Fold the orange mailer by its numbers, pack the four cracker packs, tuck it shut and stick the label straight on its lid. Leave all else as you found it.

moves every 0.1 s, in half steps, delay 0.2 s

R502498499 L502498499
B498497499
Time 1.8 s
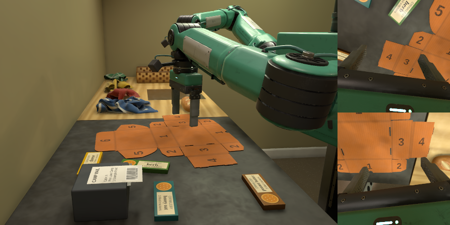C517 R520554531500600500464501593110e578490603 L511564439501600500463501593110e549524356

B493489496
B487479492
B480468488
B474459484
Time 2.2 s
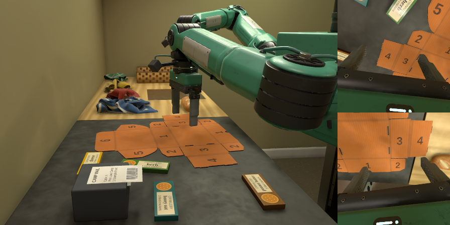C517 R521554534501600500464500593110e579490605 L512564442501600500464500593110e549524359

L503498503 B469452481
B466448479
B465445479
B464444478
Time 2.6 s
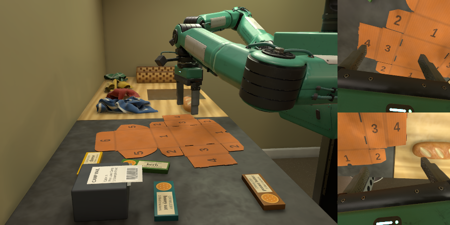C517 R529554561501600499469501595110e590490626 L516563470501600499469501595110e549524381

B465445478
B467449480
B471454482
B476462485
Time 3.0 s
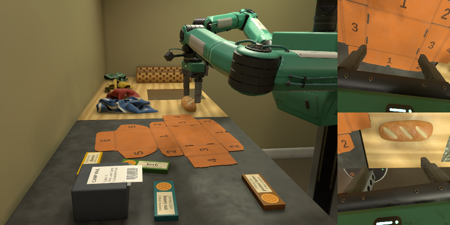C517 R541554594500600499475501597110e606490655 L522564504501600499475501597110e550524413

B482471488
B488482493
B495492497
hold
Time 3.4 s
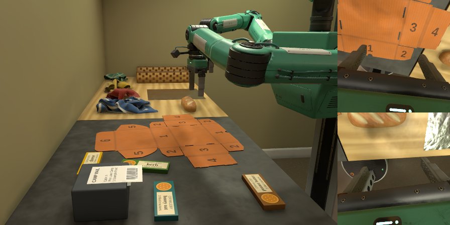C517 R550554615500600499479501598110e618490676 L528563526500600499478501598110e552524436

hold
hold
hold
hold
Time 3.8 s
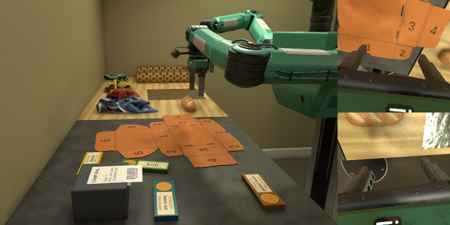C517 R550554616501600500479501598110e619490678 L527564526501600500479501598110e552524439

hold
hold
E502500
E518497
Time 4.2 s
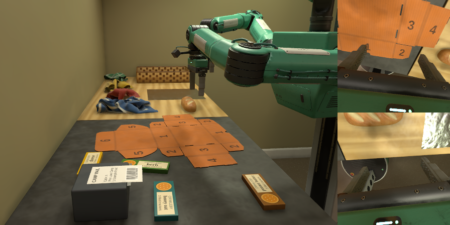C517 R551554616500600499479501598110e620490678 L528563527501600499479501598110e552524439

E547491
E582484
E611478
E626475
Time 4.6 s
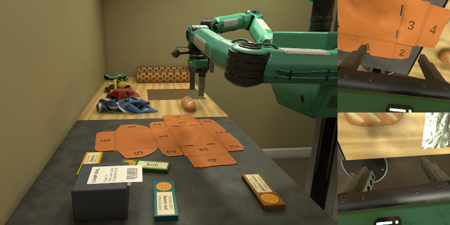C517 R551554616500600499479501598110e620490678 L528564527501600499479501598110e552524439

E623476
E603480
E568487
hold
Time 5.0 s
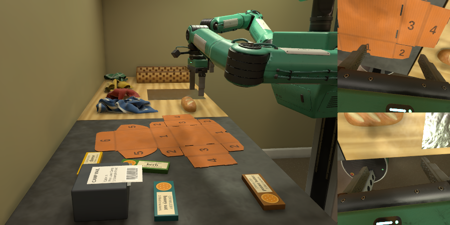C517 R551554616500600499479501598110e620490678 L528564527501600499479501598110e552524439

hold
hold
hold
hold
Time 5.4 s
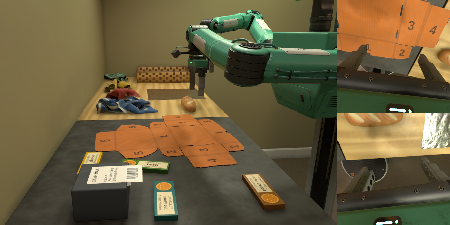C517 R551554616500600499479501598110e620490678 L528564527501600499479501598110e552524439

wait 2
L504498501
L507498504502500498500
L513498507507498495500e500498498
L518498510512496492500e501494494
Re498502502 L525496516515494489500e504490491
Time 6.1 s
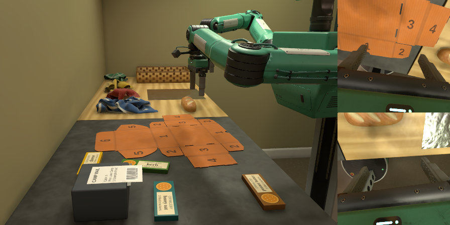C517 R551554616500600499479501598110e620490678 L529564527501600500479500598110e552525439

L532496521517494485500e505488487
L537492526522492482500e505490487
L541484529525488479500e505488485
L546482532528484475500e508484479
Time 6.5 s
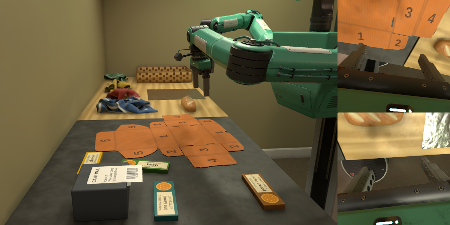C517 R551554616500600499479501598110e620490678 L534563531510599512474491596110e553523437

L551474537531480470500e509482477
L553464540532476466500e509484477
L553454542533472460500e512478472
L548446543534468456500e515478468
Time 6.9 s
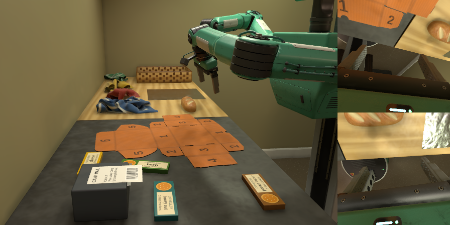C517 R551554616500600499479501598110e620490678 L543559539525591534459479589110e554519432

L540432541535462452500e514482470
L529422539535456448500e517480467
L515416536534452444500e520476463
L497412532533446440500e521474466
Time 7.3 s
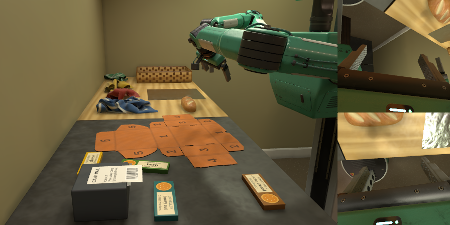C517 R551554616500600499479501598110e620490678 L552547548539569561431477569110e557514427

L481410525530442435500e522478464
L460414514528438432500e524480464
L440420502527436428500e527478461
L421436488524432425500e526482465
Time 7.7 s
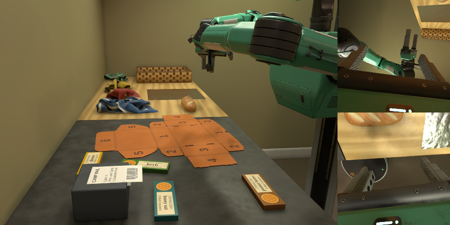C517 R551554616500600499479501598110e620490678 L550529555531535588405503533110e562508419

L408450472520428424500e528480463
L399470454518426424500e530480463
L395494437516426422500e532478464
L398518419513426421500e531482468
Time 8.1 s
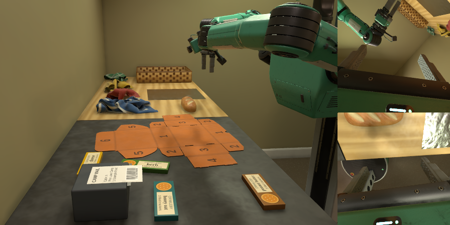C517 R551554616500600499479501598110e620490678 L532517551495512599415552489110e568503411

L409540405508424422500
L425556392506424424500e536478467
L445574382504426423500e535480471
L469584377501428425500e534482472
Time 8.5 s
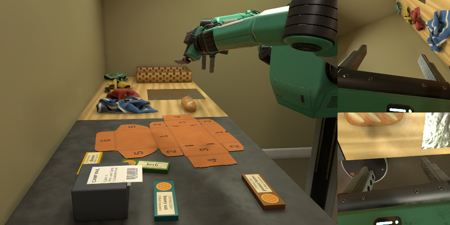C517 R551554616500600499479501598110e620490678 L512522534451520585471588463110e575499404

L494592374497430426500e534480474
L518592375494434429500e534480476
L541590382494438431500e531486478
L558584388491442435500
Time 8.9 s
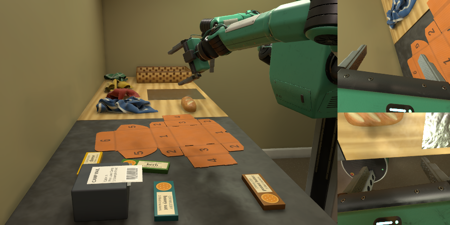C517 R551554616500600499479501598110e620490678 L506541508434552554539585466110e582495397

L573576397488448438500
L583564407488454442500
L589554418489458447500
L591542427488462450500
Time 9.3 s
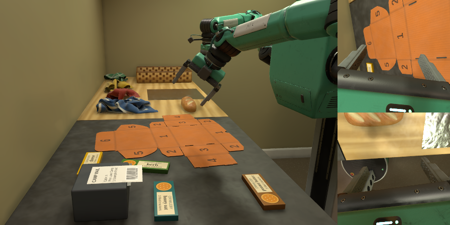C517 R551554616500600499479501598110e620490678 L519558485449582525583555487110e589493392

L588530439487468454500
L582522450488474459500e516490493
L572514460491478465500e513490495
L562508466492482472500
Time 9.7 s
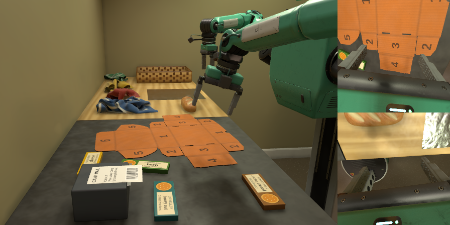C517 R551554616500600499479501598110e620490678 L537566471477597508597523508110e595492388

L552504474493486476500
L539502482493490482500
L525500489496494489500
L514498493
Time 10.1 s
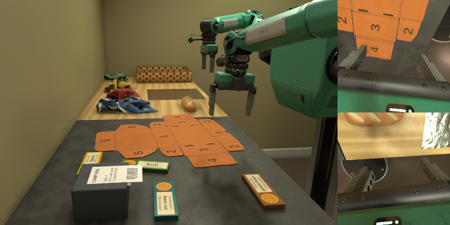C517 R551554616500600499479501598110e620490678 L549568465496600501598504519110e598491386

L507498497500500498500
hold
hold
R500504482500508500500 L502530511
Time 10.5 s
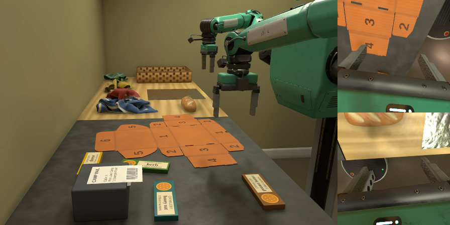C517 R551554616500600499479501598110e620490678 L552568463499600500598501521110e599491386

R496508460500518500500 L502562519
R490514441500528500500e435488488 L501580523e455524521
R488516430500536500500e428464473 L501578523500500500496
R490518422500540500500e425440458 L503576523
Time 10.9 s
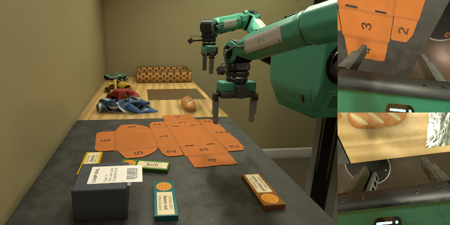C517 R550555611500600499487501599110e615490678 L552576466500600500598501521110e595493387

R490518420500540502500e426428444 L506572522
R490518420500538502500e428424434 L503544513
R490518422498538502500e430428424 L503514505
R490516422498538502500 L502498500
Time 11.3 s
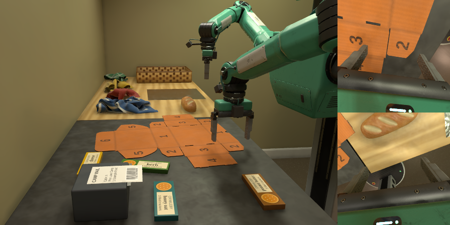C517 R547559595500600500516500599110e600479670 L552592471500600499598500520106e586499392

R489516424498540502500
R489518424500540500500e425468427
R489518424500540500497e421494440
R489518424498538502500e419508446
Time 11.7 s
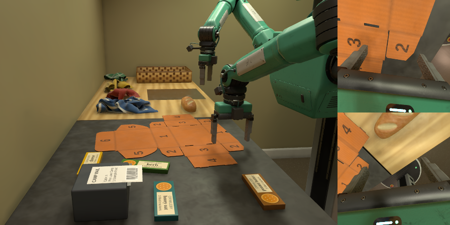C517 R545563580500600500543500591110e586465653 L552593471499600499598501520106e585500393

R489518424498538502500e421512447
R489520424498540502500e422518445
R489522424500540502500e424526445
R490528430500540500500e427532448
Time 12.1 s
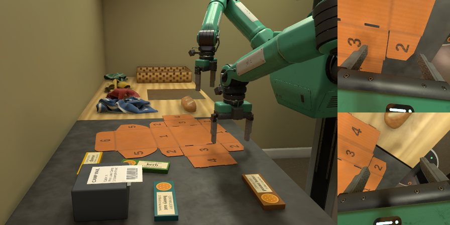C517 R542568564500600500566500575107e570464641 L552593471499600499598501520106e585500393

R490536439498538500500e432540453
R492546449498538502500e434548462
R496554460498540502500e438558466
R496564469500540500500e438568475
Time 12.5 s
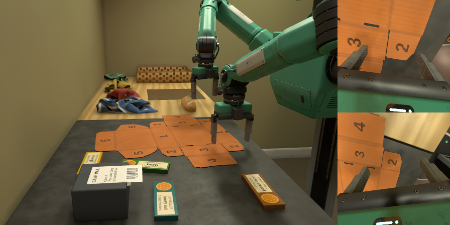C517 R540574550501600500584500554107e555470630 L552593471499600499598501520106e585500393

R497568475500538500500e447562472
R499560484500532502500e460548475
R501546488498524502500e473538484
R501524494498514502500e485524493
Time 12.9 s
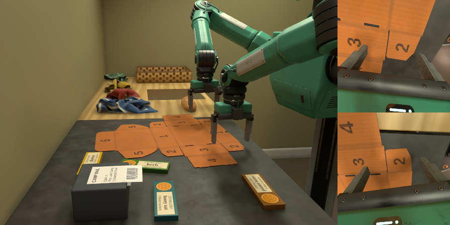C517 R539588544501600500596499528107e543483623 L552593471500600499598501520106e585500393

Re494512499
R502498500500500500500
hold
hold
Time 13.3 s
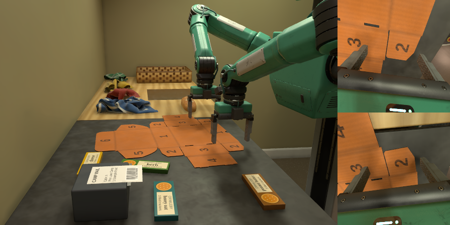C517 R539593543500600499598500520107e539488621 L552593471499600500598501520106e585500393

hold
hold
R504498503
R504496503
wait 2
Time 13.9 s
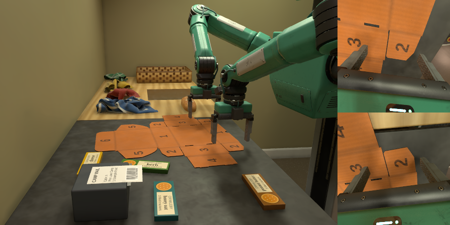C517 R539592543500600499598500520107e539488621 L552593471500600500598501520106e585500393

L502498500
hold
R502486502
R500464508
R501446515
R501440515500498500500
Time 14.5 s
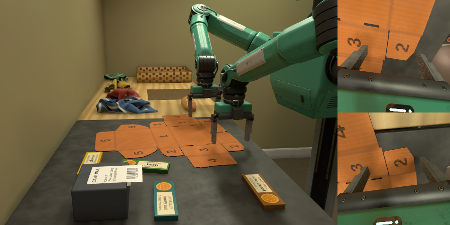C517 R539591543500600500598500520107e540487622 L552593471500600500598501520106e585500393

R501452513
R501476506
hold
hold
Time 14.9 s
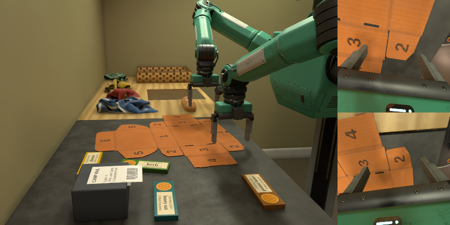C517 R539580546500600499598500521107e545482628 L552592471499600500598501520106e585500393

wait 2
R502498502500502500500
R501496504500504500500
R498494508498506500500
R498492512496508497500e509498514
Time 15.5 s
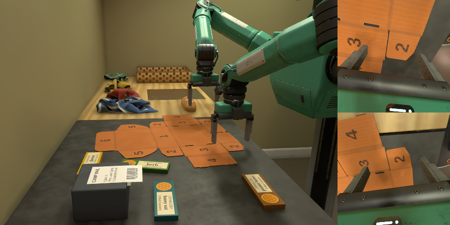C517 R539580546500600500598500520107e546482628 L552593471500600500598501520106e585500393

R497492516495510497500e515494517
R496490518495512497500e518490522
R495488522493516496500e523490525
R495486523491518496500e527492528
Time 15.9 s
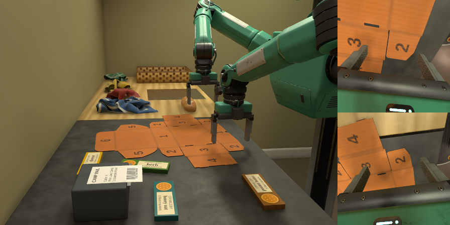C517 R538579548502600497599499515107e548481631 L552592471499600500598501520106e585500393

R495484525489520496500e532490533
R495482525487522495500e535490536
R493480525485526493500e537492538
R493478525483528492500e540496541
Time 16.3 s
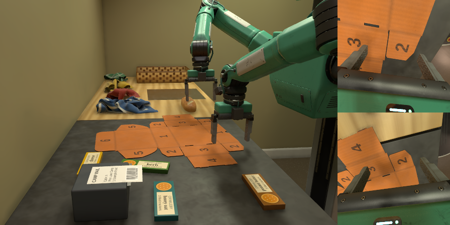C517 R536577553504599490600496502107e554479638 L552593471500600500598501520106e585500393

R491476525479530494500e546496544
R489474524477530495500e551500548
R487472524475532495500e553504550
R487470522471536494500e555510550
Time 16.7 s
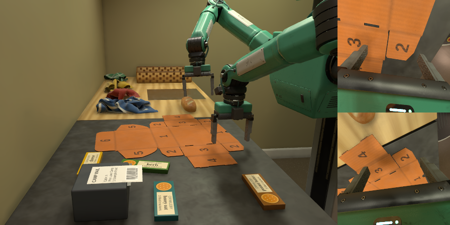C517 R534572558506597477598490483107e564477647 L552593471500600500598501520106e585500393

R485468521469538493500e556514553
R482466519466538495500e556522553
R480464518462538494500e557530551
R478462518458538493500e557536551
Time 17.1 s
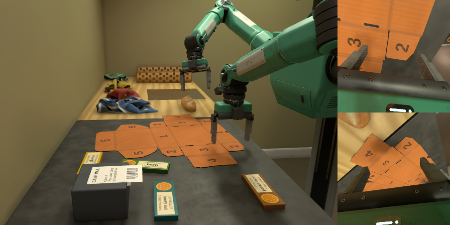C517 R531566562502590456590480462107e576479659 L552592471500600500598501520106e585500393

R474460517457540493500e555544550
R470460516455540493500e549552547
R470460516453540492500e546560542
R468462516453540492500e543566540
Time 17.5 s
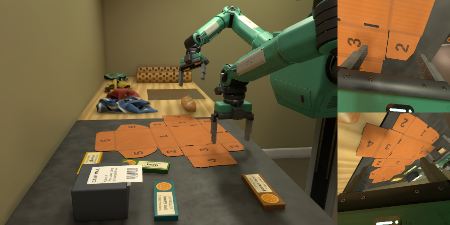C517 R526559566490573433576462447107e588487670 L552592471499600500598501520106e585500393

R466466515451540490500e535574536
R465470513450538487500e526580532
R463474511450536485500
R463480509451534482500
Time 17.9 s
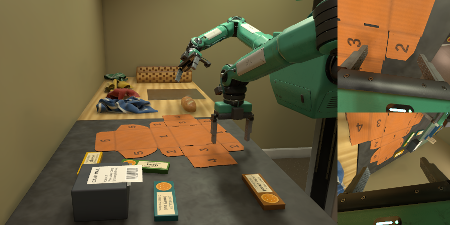C517 R518551570472548417556438445107e598500679 L552592471500600499598501520106e585500393

R463486502451532480500
R464492495454530478500
R464496488456528474500
R465500482457526471500
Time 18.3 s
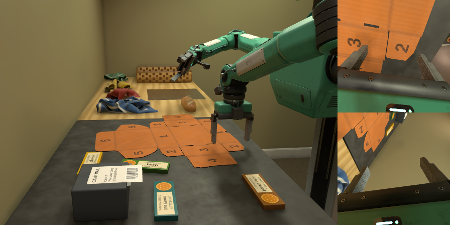C517 R510547571455522413534414461107e601519683 L552592471500600499598501520106e585500393

R467504475460522467500
R470508467465520464500
R471508461467518462500e451550480
R475514454470516459500e446550474
